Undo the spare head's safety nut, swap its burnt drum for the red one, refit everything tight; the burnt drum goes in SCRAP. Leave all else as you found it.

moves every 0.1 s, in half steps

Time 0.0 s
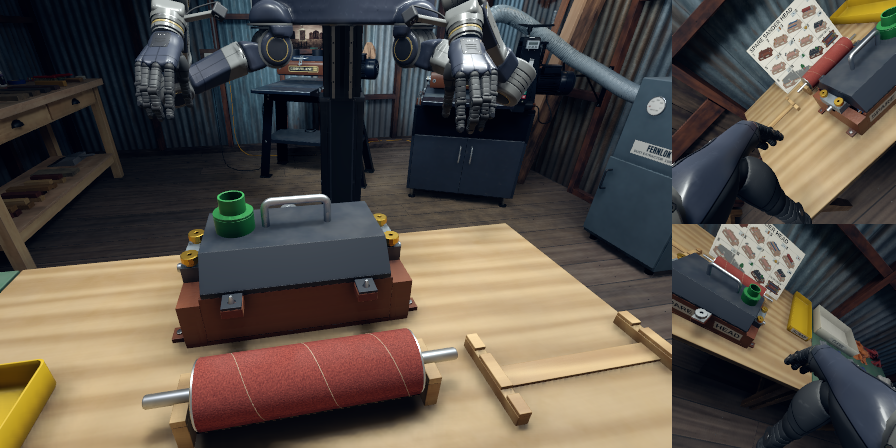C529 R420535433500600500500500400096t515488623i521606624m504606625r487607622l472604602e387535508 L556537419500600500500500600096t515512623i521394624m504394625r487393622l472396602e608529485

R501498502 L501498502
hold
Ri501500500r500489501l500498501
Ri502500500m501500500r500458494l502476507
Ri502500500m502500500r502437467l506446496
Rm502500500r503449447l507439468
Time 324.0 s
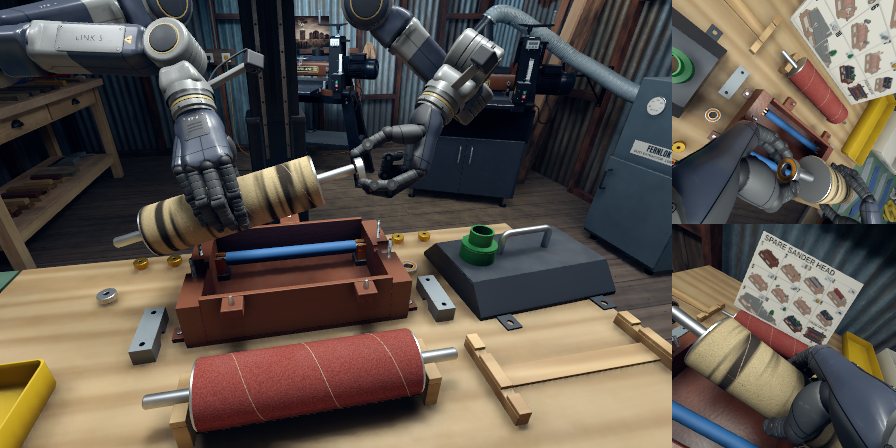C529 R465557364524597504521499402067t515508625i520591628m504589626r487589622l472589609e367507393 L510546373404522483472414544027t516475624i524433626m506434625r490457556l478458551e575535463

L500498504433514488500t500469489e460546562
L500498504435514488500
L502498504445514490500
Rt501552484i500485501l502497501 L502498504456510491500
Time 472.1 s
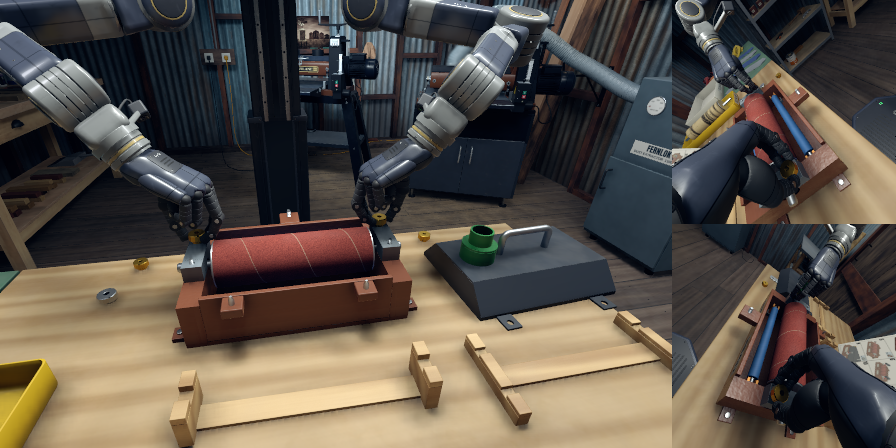C529 R444570369501600500600499493018t512530624i525563625m506563625r490543556l478542551e355502407 L519571382500600501600500505017t519470624i524436625m506438624r490457556l478459551e587503444

R499498503500558500500t506512497i498494498 L500498504500558500500t492485495i499511497m500503499
R499498503500558500500t506514496i498493498m500492497 L501498502500560500500e474500446
R500498504500558500500t506516495i498492497e494488507 L499500503500560500500
R500498504500558500500t506516495m500491496e493536519 L499500498499558498500t491485495i499507498m501506498
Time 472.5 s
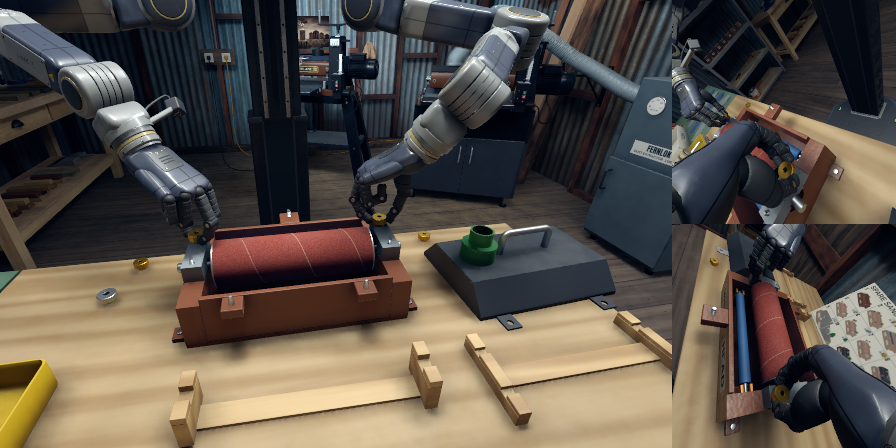C529 R445570369500600500588500452018t512531624i524562625m507564626r490543556l478542551e353494409 L519571383500600501592501461017t519469624i524439625m505436625r490457556l478459551e582504433

R501498502502558499500m499490496 L498498496499558498500
R501498502500558500500t508516495 L498500496497558499500e463494447
R500498500500558500500 L497500497498556501500
R498498501500554500500 L497498499500550500500
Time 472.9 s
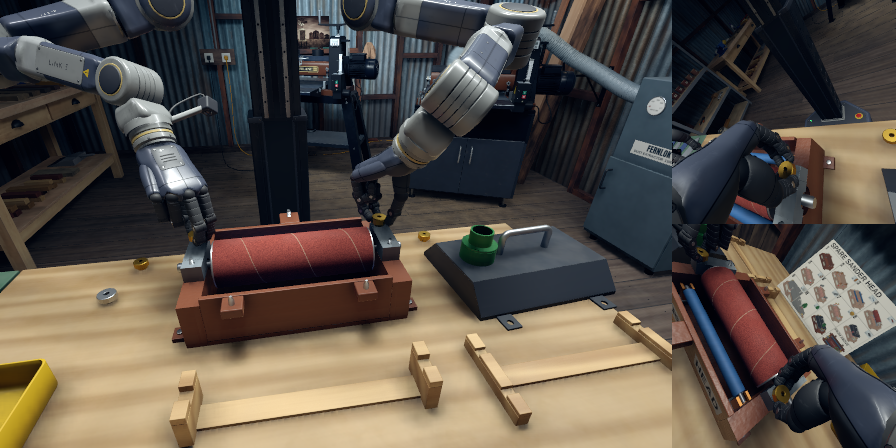C529 R445570369501600500561500421018t511531624i524562625m506565626r490543556l478542551e353509413 L519570383500600501568501427017t518469624i524438625m506436625r490457556l478459551e575503423

R498498501500544500500 L497500499499542498500e470488463
R497498499499534503500t510516495i498494498m500488495 L497500499497534499500
R495498498499526503500t505513496i499496499m500489496 L498498501499524498500t495487496i499506498m500506498
Rt502506499i500499500m499495499 L498500501499514498500t498495499i499503499m500502499
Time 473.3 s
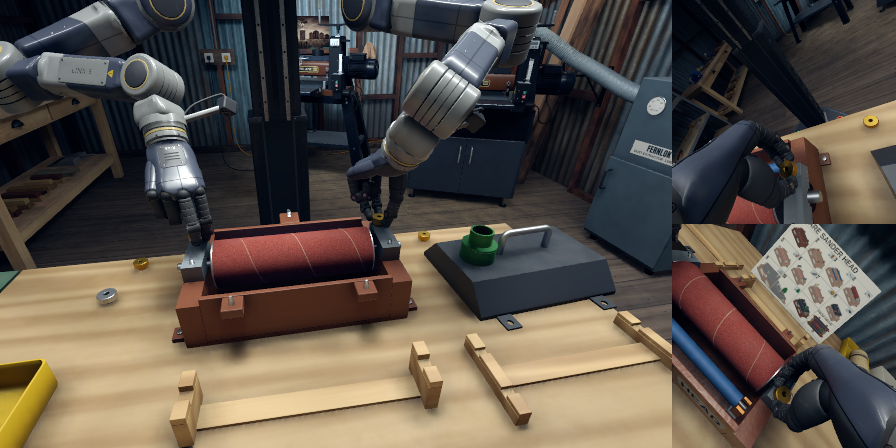C529 R446570369501600500542499409016t517532624i523560624m507566626r490543556l478542551e357519414 L519570382500600501551500414018t515470624i525437626m506436625r490457556l478459551e570501417

R493500499500506500500t499500500i500501500m499500500 Lt500501500i500501500m500499500
Rt497497500i500503500m499502500 Lt500502500i500499500m500498500
Rt498497500i500504500m500503500 Lt499503500i500498500m500497500
Rt498497500 Lt499503500i500497500m500497500
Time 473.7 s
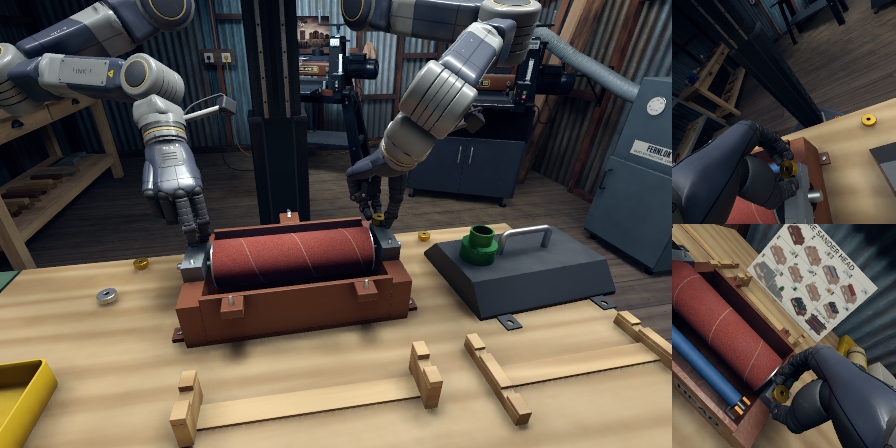C529 R445570369501600500540499408023t515528624i524564625m506568627r490543556l478542551e357520414 L519570382501600500550500413024t516473624i525434626m506433625r490457556l478459551e570501417

R498500501501500502500m500502500
Lt500501500
R502500504500498500500 L500498504500498500500i499498500r500502502l500501502
R500500504500476500500 L500498504500476500500r500502506l500502505
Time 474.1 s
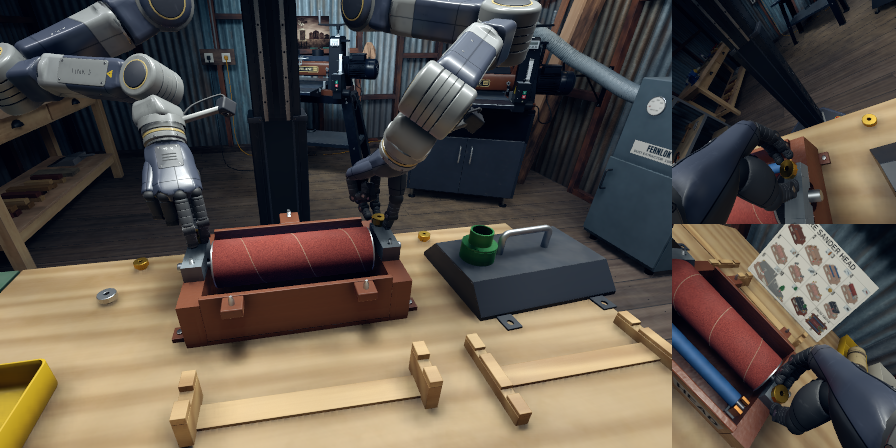C529 R445570369501600500543500410026t515527624i524565625m506570626r490543556l478542551e357520414 L519570382501600500552500415027t515474624i524432626m506432626r490459557l478459552e570501417

R499500503500448500500 L501500502500448500500r500500505l500501504e531506534
R499498503500434500500i500501500r500499501l500499501 L501498502500434500500t500501500r500500503
R499498503500432500500 L502498504500434500500r500500502l501500502
R499498503499434498500t500505500i500502501m500492499r500497510l501498509 L502498504498436501500t500495500i500507500m500505500r500501505l501501504e537508553
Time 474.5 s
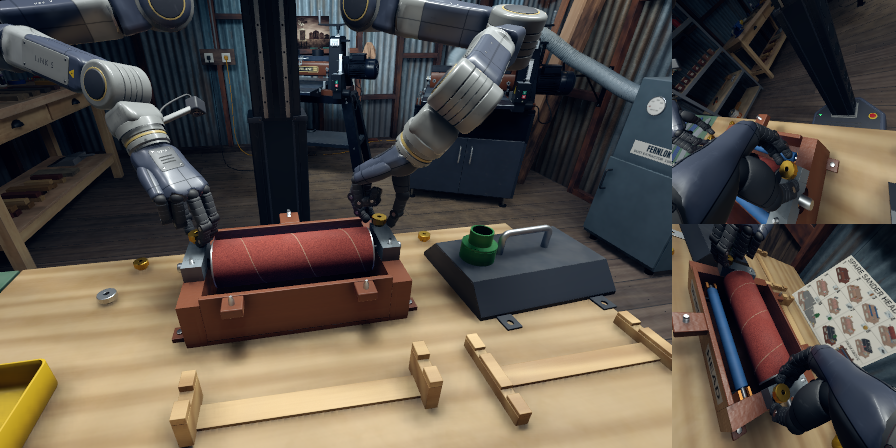C529 R444571369500600501580501440026t515527624i524566625m506570626r490542557l478541552e352503412 L519571382501600501586500449028t515475624i524431626m506432626r490459562l478460556e577503426

R499498498499440498500l501498508 L501498502498438501500t500495500
R499498498499444498500m500496499 L501498502500442500500i500507500m500505500
R500496500499458498500t501500500i500499500m500497499 L501498502500460500500t500501500i500503499m500501499e517502532
Rt500507498i499495499m500495498r500501500l500500499 L501500502498484501500t501494498i499505498m500504498r500500499
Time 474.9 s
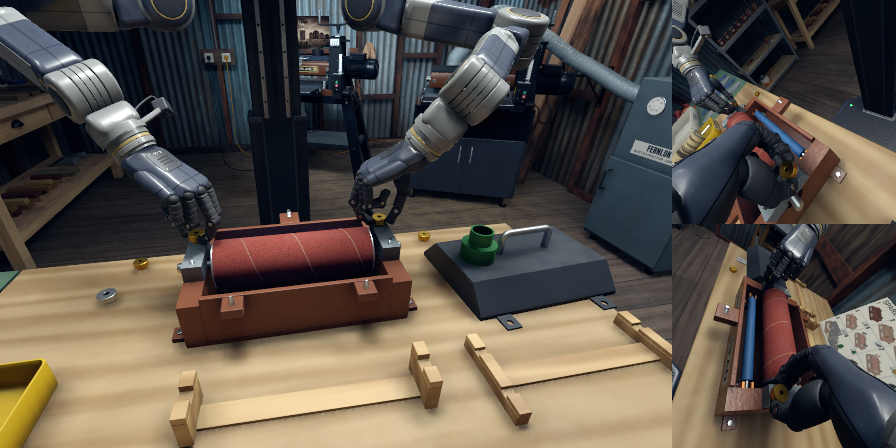C529 R444570369501600500596499471022t515529625i524567626m506565626r490540566l478539559e353493407 L519570382500600501598500482021t515472624i525437626m506435626r490460566l479461559e583504437

Rt500514496i499492498m500492497r500500497l501500497 L501500502498496501500t502487496i498508497m500507497r500500497l500500498
Rt501517494i499492497m500491496 Lt502483495i498509497m500509497l501500497
R501500502500510500500t501514496i499495499m500492497r500500497l501501497 L501498502500512500500i498509497m500508497r500500497
R501500502500528500500t501512497m500493498r500500497l501501497 L501498502500528500500r500500497l501499497
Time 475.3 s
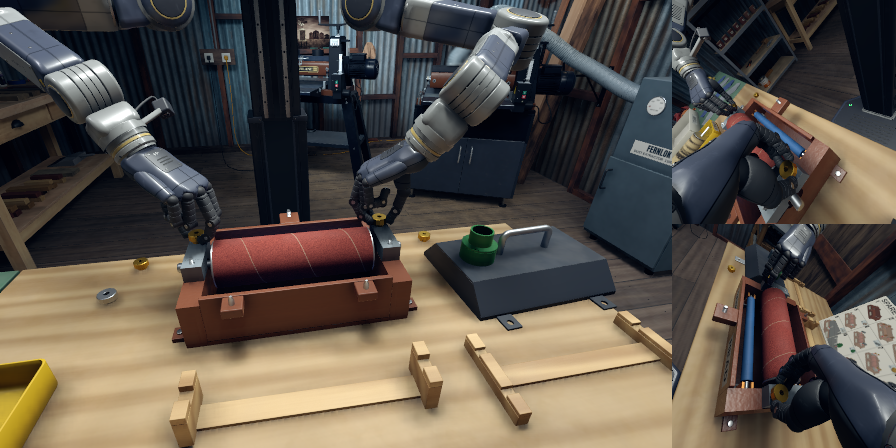C529 R444570369501600500594499466019t515530624i524565625m507564626r490540562l479539556e353493407 L519571382500600500597500476018t516470624i524437626m506437625r490460563l479461557e583504437

R500498504500540500500e500488500 L498498501500540500500r500500497e479492459
R502498504501546502500r500501497l500500498e491534515 L498498501500548500500t500490497i499507498m500505498r500500497l500500498
R502500504500552500500m499492497r500501497l500500498 L501498502500552500500r500500497l500500498
R501500502500554500500l500500498 L501498502500552500500l500500498
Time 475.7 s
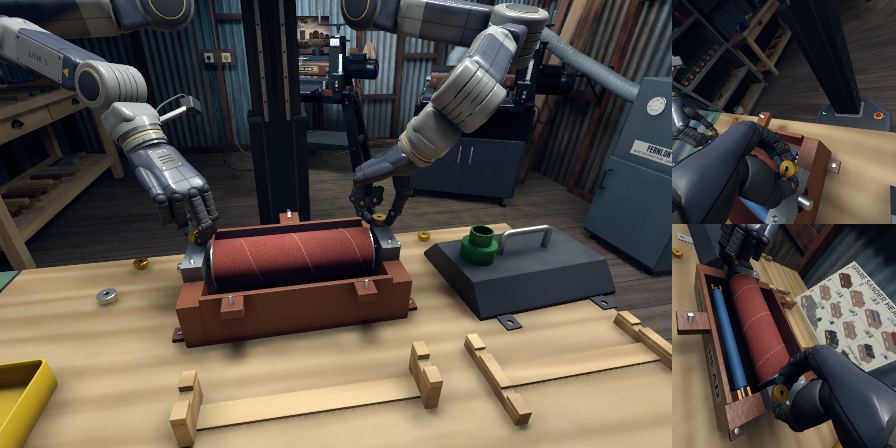C529 R445570369501600500576500435018t511531624i523564625m506565626r490541559l479540553e352499410 L519571382500600500582500443018t517470624i524437626m506437625r490460559l479460554e578503428

R501498502500552500500t506515496m499491497r500501498l500501498 L499498503500552500500t499489497r500499497l500499498
R501498502500552500500t508516495i499495498m500490496r500501498 L501498502500552500500t498487496i498509497m500505498e468488458
R501498502498554501500t509517495l500501499e523562498 L501498502499552498500t497485496i498510497m500505498l500499499
R502498504500554500500i499494498r500501499l500501499 L501498502499552498500t497485495m500506498r500499499l500499499
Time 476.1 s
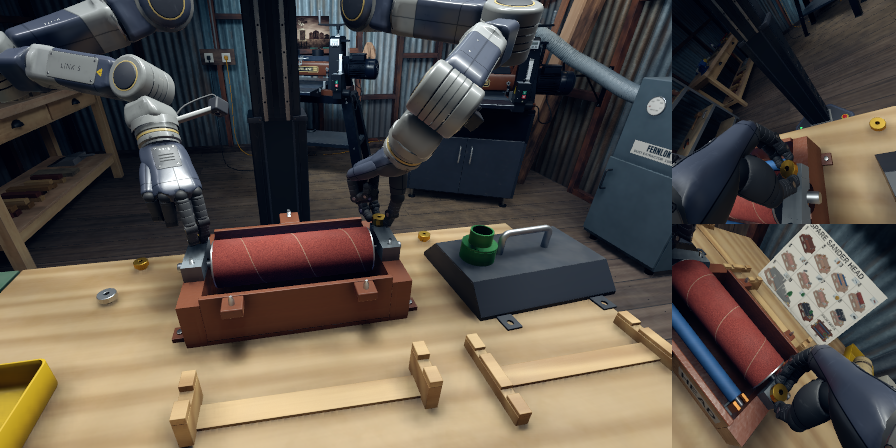C529 R444570368501600500545499411017t510532624i524565625m507563625r490541557l478541551e355514413 L518570382500600500554500416018t519469624i524436626m506438625r490459557l478459552e572501419

R504498505500548500500t509516495i499493498m499492497 L501498502500548500500i499511497
R507498506501540502500 L502498504500540500500t495485496r499499499l500499499
R507498506501528502500t512516495r500501499 L502498504500528500500
R508498507500512500500 Lt493486495m501505498r500499499
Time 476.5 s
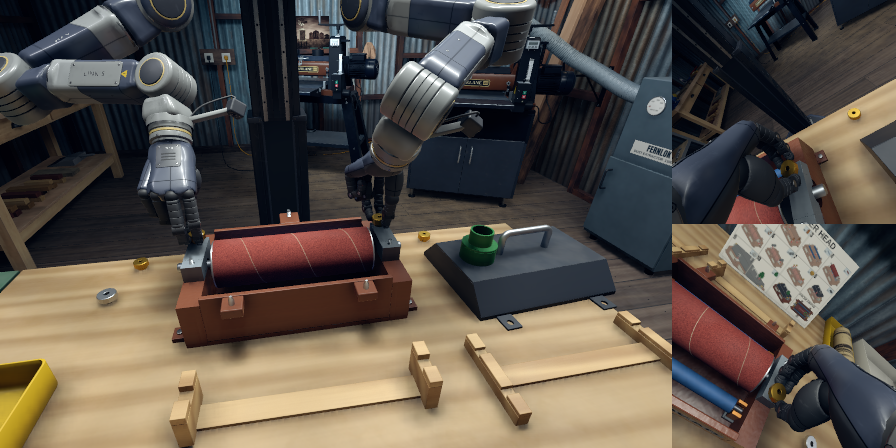C529 R444570368500600500520500402014t509533623i524565625m506560625r490543556l478542551e361523411 L518570382500600500531500405017t520469624i525436626m505439625r490458556l478458551e566501414

Rt513515495i498492497m500497498
Lt491486495m501504498r500499500
hold
Rt514515496i498491498m500496499
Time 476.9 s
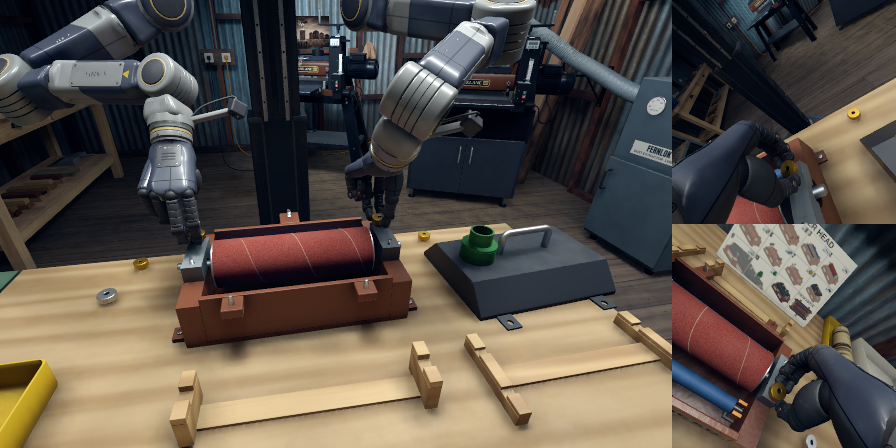C529 R444570369500600500519499402014t510534623i524565625m506560624r490543556l478542551e361524411 L518570382500600500531500405017t520469624i525436626m506438625r490457556l478458551e566501414

hold
L504498505t490485495
hold
hold
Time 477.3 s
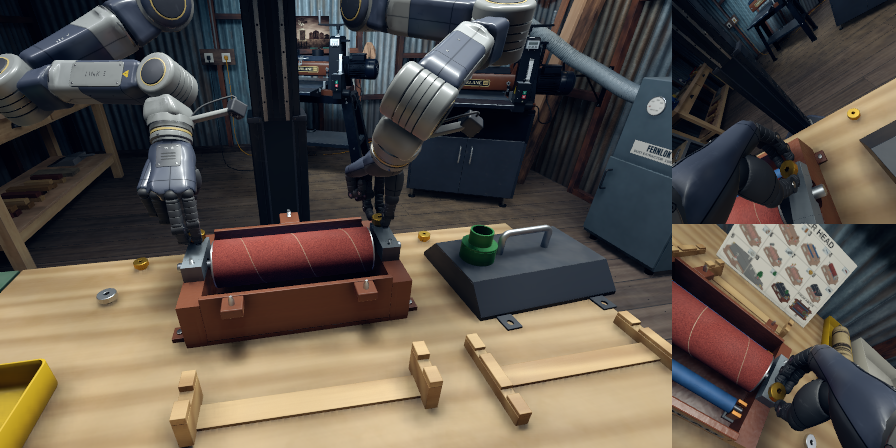C529 R443570368500600499520499402014t510534623i524565625m506560625r490543556l478542551e361524411 L518570382500600500531500405018t519470624i525437626m506438625r490457556l478458551e567501414

R503498503500500500500
hold
Rt513515495i498490497m500498499
Lt492485495i498508498m500507498
hold
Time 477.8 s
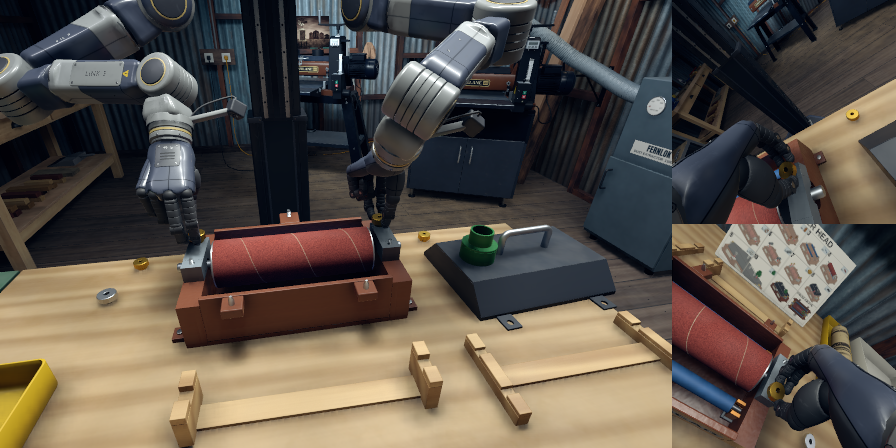C529 R443570368500600499519499402013t511534624i523565625m506559624r490543556l478542551e361524412 L519570382500600500531500405018t516470624i524438626m506436626r490457556l478458551e567501414

R509498505t507508498i499494499m500499500 Lt496492498i499504499m500504499
R511498506502498499500t501501500i500499500m500499500 L499500503t500499500i500501500m500501500
R513500505t500499500i500501500m500501500 Lt500501500i500499500m500499500
R511500506t501497500i500503500m500503500 Lt500502500i500497500m500497500
Rt502497500i500504500m500504500 Lt499503499i500496499m500496499
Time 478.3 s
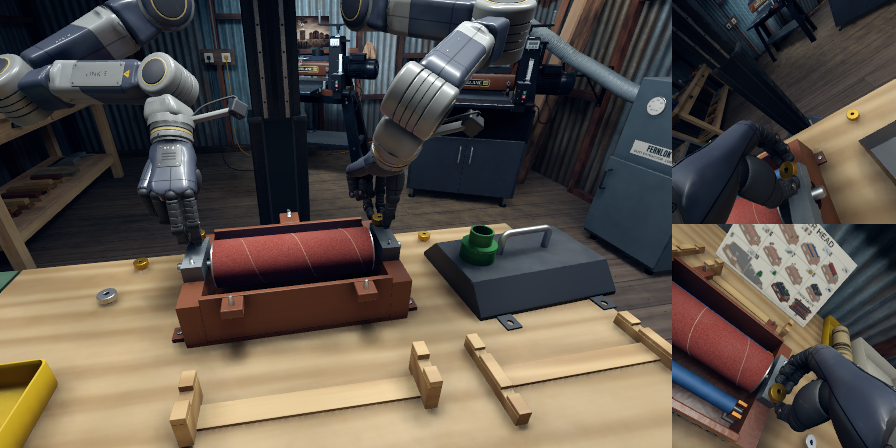C529 R444570368500600500519500402018t509531624i524567625m506560624r490543556l478542551e361524411 L519570382500600500531500405022t518472625i524437626m506435626r490457556l478458551e567501414

Rt504492500i500507500m500509500r500499502l500499501 Lt498507499i500491499m500493499r500501502l500501501
Rt504490500m500512500r500499504l500499503 Lt498507500i500491500m500494500r500502504l500502504
Rt504493500i500502500m501511500l501498506 Lt498504500i500494500r500503505l501503504
R501500502500498500500m500505501r500499506 Lr500501506l501501505
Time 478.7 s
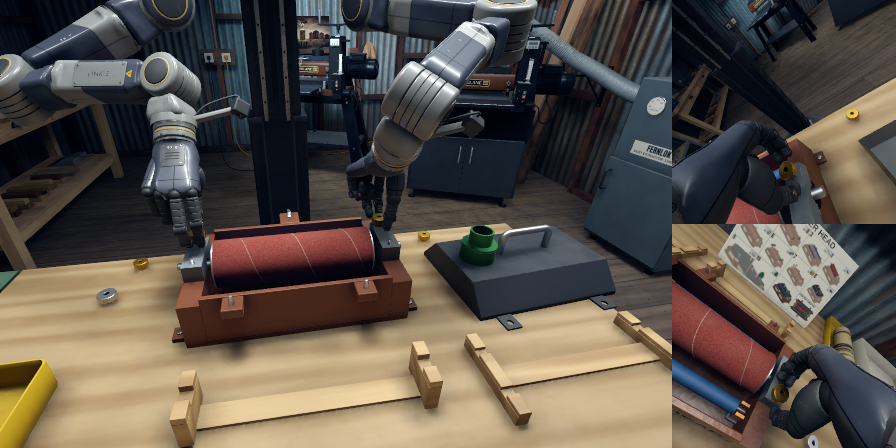C529 R445570369500600500520500402036t514521624i524573625m506573625r490542559l478540554e362524411 L519571382500600500531500405036t516479624i524427625m506428625r490459560l478460554e567501414

Rm500500501l500500502
R499492503t500500501r499500503l500500502 L501490502r500500504l501500502
R499474503m500498500r500500502l501499502 L501474502l500500502
R497460503500492500500r500500502l501499503 L504460505500492500500r500500502
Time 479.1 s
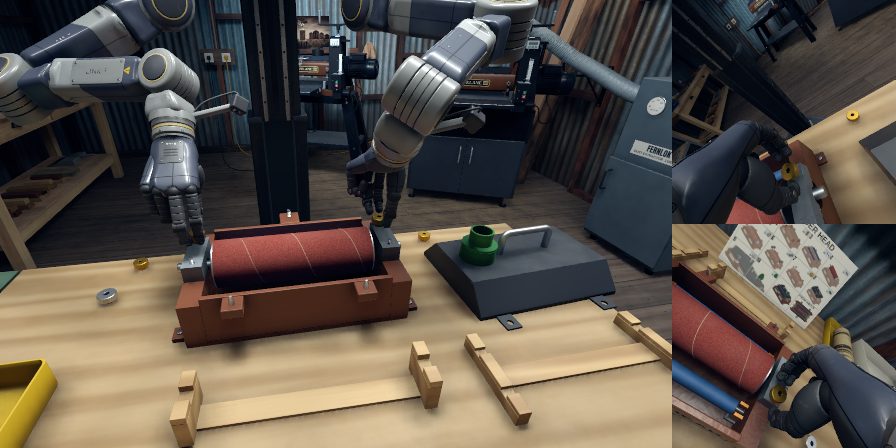C529 R445568369500600500520500402037t515521624i524572625m506573626r490541564l478539557e361523410 L519568382500600500531500405036t515479624i524427625m506428625r490460565l479461557e567500414

R491452509500480500500 L510452513500478500500l500500502
R472458517500468500500r500499501 L524458529500466500500r500500501e546484543
R445478529500458500500r500499501 L548478548500454500500e566490573
R427496537500450500500 L561496562500446500500e574502601
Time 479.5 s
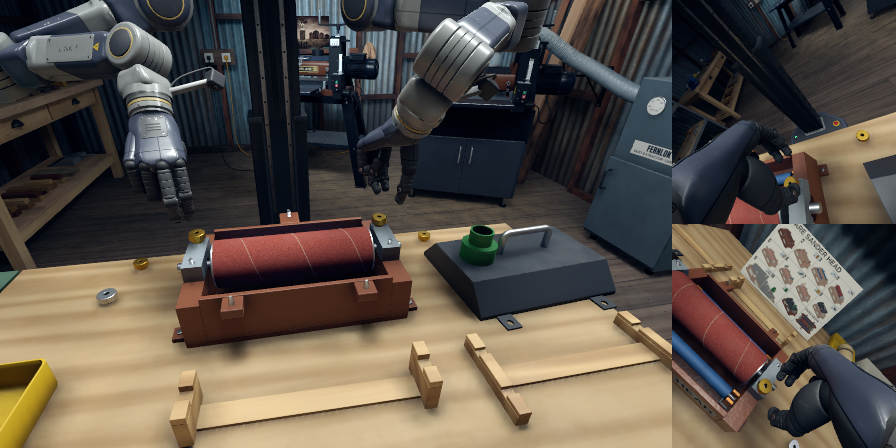C529 R438560372500600500542500409036t515521625i524572626m506572625r490540566l479539559e351513419 L525560388501600500553500415036t515479624i524427625m506428625r490460566l478461559e577496425

R422504542500444500500 L563504566500442500500e570504616
R426508540500442500500e454378589 L561508562500440500500e556506620
R437512531502448499500e480372548 L552512551500444500500e539512612
R447518519500454500500e495410524 L539516537500452500500e524510592
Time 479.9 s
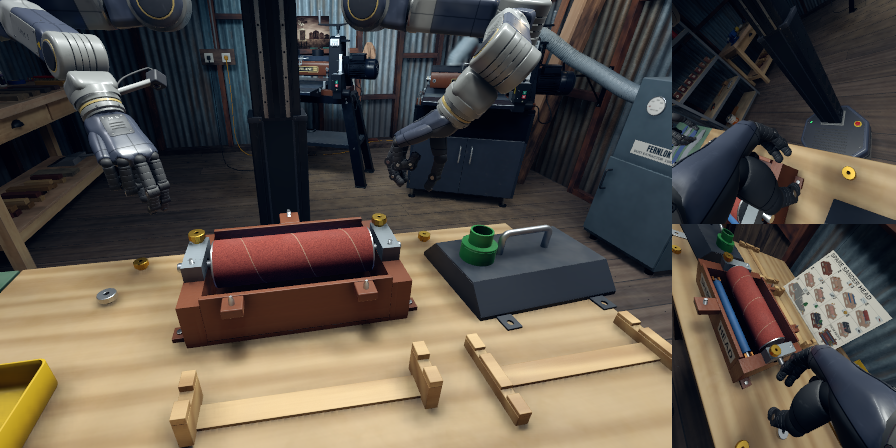C529 R422562380500600501575501434036t515521625i524572626m506572625r490540566l479539559e341488438 L538562401500600500584500446036t515479624i524427625m506428625r490460566l478461559e590498450

R454522514500456500500e498476525 L534520531500456500500e515510581
R457526517500454500500 L532526532500452500500e509512584
R462544522500442500500 L531542534500442500500e502524598
R464562523500432500500 L531560534500432500500e493532602
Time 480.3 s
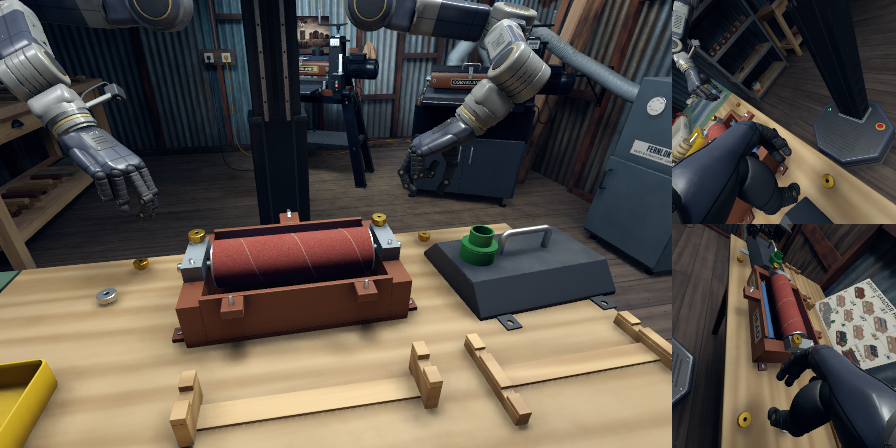C529 R413569384499600500594501465036t515521625i524572625m506572625r490540566l479539559e340491445 L545569408501600500598500482036t515479624i524427625m506428625r490460566l478461559e592501470

R475574518500436500500 L522574525500436500500e486538585
R486580508500446500500 L513582514500446500500e482540563
R495568502500462500500e515558471 L507568506498462501500
R498546501500478500500 L503546501498478501500
